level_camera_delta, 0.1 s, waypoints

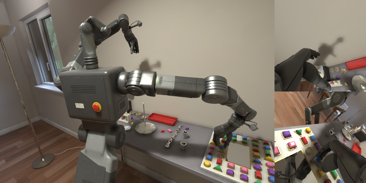R 424 557 654, 1 100 0, -99 1 12, 9, tips 14 32 124, 24 57 125, 6 55 126, -10 43 56, -22 42 51. L -21 17 1071, 0 100 0, -35 0 -94, 96, tips 15 12 123, 21 -106 124, 4 -106 125, -13 -107 122, -28 -104 102. Base. Camera 608, -3 29 96, 100 9 0

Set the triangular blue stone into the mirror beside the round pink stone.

R501512501500501500491t501510497i498493497m500497498r500500500l501499500 L501500500500500500500 B500500500
